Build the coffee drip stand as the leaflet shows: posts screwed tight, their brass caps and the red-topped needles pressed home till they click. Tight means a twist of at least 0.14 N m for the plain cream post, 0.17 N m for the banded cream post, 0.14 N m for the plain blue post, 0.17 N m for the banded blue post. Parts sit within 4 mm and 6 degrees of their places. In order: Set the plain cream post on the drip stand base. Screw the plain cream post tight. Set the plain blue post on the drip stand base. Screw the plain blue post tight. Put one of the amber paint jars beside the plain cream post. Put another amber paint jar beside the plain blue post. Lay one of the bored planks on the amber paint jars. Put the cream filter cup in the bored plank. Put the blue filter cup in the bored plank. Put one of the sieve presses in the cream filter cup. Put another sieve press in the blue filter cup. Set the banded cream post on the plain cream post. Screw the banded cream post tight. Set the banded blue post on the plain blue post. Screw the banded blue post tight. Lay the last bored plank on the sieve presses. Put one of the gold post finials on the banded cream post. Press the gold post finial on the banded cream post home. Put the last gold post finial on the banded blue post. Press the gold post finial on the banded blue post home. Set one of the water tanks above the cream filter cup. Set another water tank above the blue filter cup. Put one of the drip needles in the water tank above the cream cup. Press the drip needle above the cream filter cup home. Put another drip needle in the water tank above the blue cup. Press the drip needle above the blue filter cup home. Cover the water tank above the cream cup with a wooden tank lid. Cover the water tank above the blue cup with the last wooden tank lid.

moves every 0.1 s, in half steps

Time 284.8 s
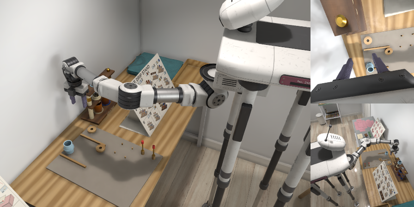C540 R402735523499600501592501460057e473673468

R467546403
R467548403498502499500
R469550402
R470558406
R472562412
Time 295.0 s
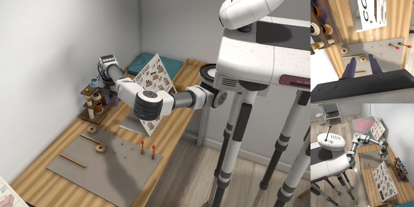C540 R446725518500600501592500462038e491660439

R561526400
R561528402500500500496
R566528403
R568530404
R569530406
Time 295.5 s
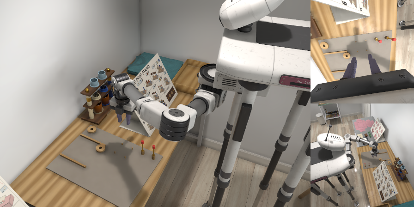C540 R464733490499600501592501462034e513663418

R569530408500500498495
R572532410
R574534411
R572540414498498500500
R564550424
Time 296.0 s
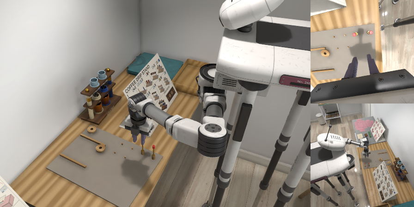C540 R482742468499600500593501462029e543667405

R554562438
R537560457
R519546477
R506528492
R500512500
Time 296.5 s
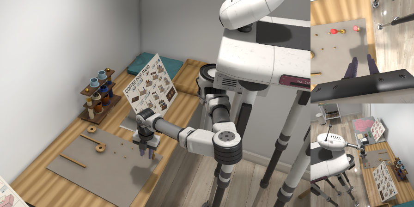C540 R488754460500600500593500462029e556673403

hold
hold
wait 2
B499495500
B498486500
B497475500
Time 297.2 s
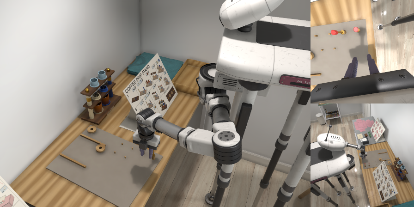C540 R489754462500600500593500462029e556673405

R501500504500500500500 B496468500
R500500502 B495465500
B495466500
B496471500
B497479500
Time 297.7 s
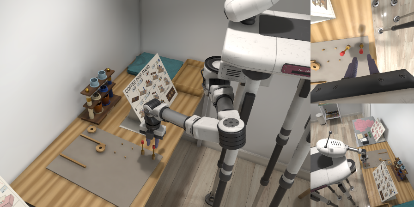C540 R496754477500600500593500462029e563673420

B498490500
hold
hold
hold
hold
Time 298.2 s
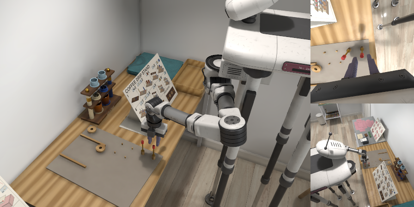C540 R497754479500600500593500462029e564673422

hold
hold
R498520500
R498538500
R498542500
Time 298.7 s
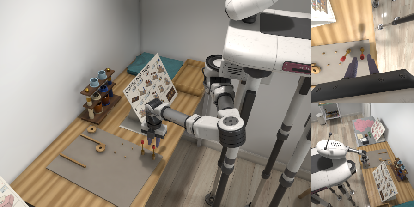C540 R497757480500600500593500462029e563675422

R500530500
R500516500
hold
hold
R500500500500500500471
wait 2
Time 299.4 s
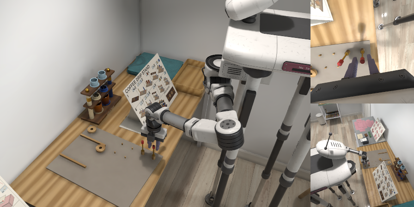C540 R497762480500600500593500462029e562677422

hold
hold
hold
hold
hold
R500478500
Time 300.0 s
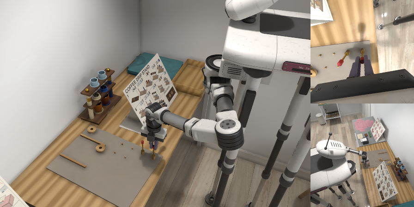C540 R497762480500600500593500462011e562677422

R498454500
R493424506
R485406514
R467402526
R450410540
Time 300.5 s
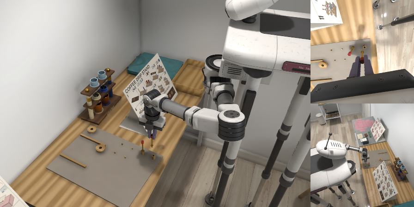C540 R493743482500600500593500462011e560667423

R434426552
R426438560500502500500
R421448565
R419452568500502500500
R419456568
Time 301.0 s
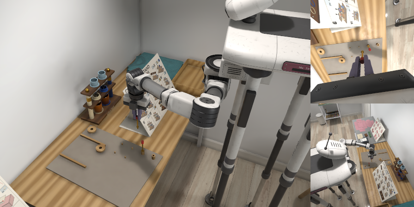C540 R475727497500600500592500462011e536659431

R420456570
R420456572500502502500
R422458573
R422458573
R423460575e417508568
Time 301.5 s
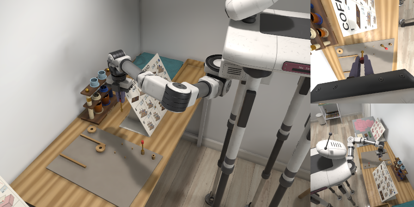C540 R457717514500600500592500460011e513655446

R425460577500502500500e417526568
R426464581e423516577
R427464583
R429466584500502502500
R431468586
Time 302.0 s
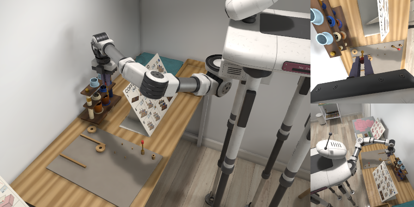C540 R436706536501600500591499459011e494657467

R432470588
R435472591
R437478591500502502500
R442486585
R449498573
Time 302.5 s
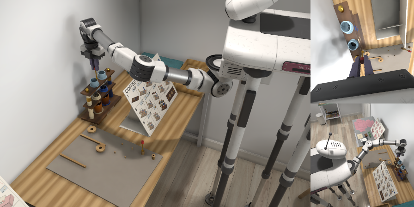C540 R420700559501600501591500458011e483657495

R464508549
R479516525
R492512508
hold
R500500500
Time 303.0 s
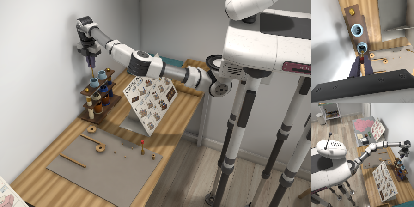C540 R415702566500600501591500458011e481660505

hold
hold
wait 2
R500522502
R500544502
R500566502
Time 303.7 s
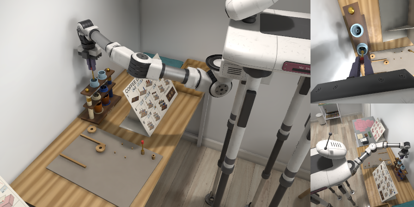C540 R415708566500600501591501458011e481661504

R500570500
R500560500
R500542500
R500528502
R500524500
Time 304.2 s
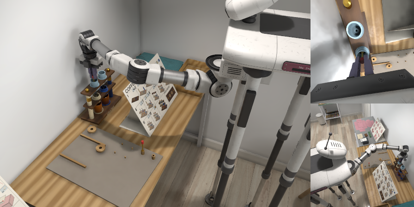C540 R415719566500600501591501458011e480667502

R500516500
hold
hold
R500504500500500500510
hold
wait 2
